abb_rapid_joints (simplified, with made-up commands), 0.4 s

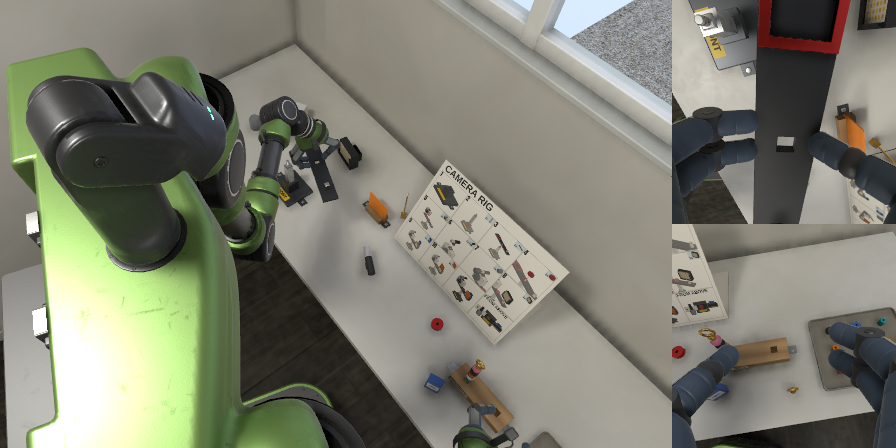R joints 23 -19 120 59 -88 43, 473 -219 1089, 75 14 -64, 18 -98 0, 69, tips 0 -44 146, 12 42 147, -12 42 147. L joints 61 9 89 40 -79 114, 380 604 998, 8 1 -100, 99 -7 8, 33, tips 0 25 126, 12 -25 130, -12 -25 130. Torso joints 826. Base. Camera 106 -264 2124, 19 49 -85, 93 -36 0
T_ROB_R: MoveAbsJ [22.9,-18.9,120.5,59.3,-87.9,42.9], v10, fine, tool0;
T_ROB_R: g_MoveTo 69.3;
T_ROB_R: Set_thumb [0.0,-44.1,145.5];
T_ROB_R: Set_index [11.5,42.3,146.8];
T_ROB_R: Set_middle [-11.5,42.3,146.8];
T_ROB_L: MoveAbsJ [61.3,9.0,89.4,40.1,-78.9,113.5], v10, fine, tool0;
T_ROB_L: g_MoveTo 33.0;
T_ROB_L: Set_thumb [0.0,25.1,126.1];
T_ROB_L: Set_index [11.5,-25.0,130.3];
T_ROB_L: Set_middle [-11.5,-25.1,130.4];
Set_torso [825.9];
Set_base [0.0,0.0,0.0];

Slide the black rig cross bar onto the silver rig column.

T_ROB_R: MoveAbsJ [22.9,-18.9,120.4,59.3,-87.9,42.9], v10, fine, tool0;
T_ROB_R: g_MoveTo 69.6;
T_ROB_R: Set_thumb [0.0,-44.2,144.9];
T_ROB_R: Set_index [11.5,42.7,146.9];
T_ROB_R: Set_middle [-11.5,42.7,146.9];
T_ROB_L: MoveAbsJ [64.9,10.9,81.2,38.0,-65.6,119.9], v150, fine, tool0;
T_ROB_L: g_MoveTo 18.3;
T_ROB_L: Set_thumb [0.0,3.5,110.6];
T_ROB_L: Set_index [11.5,-9.3,123.8];
T_ROB_L: Set_middle [-11.5,-9.3,123.8];
Set_base [0.0,0.2,0.0];
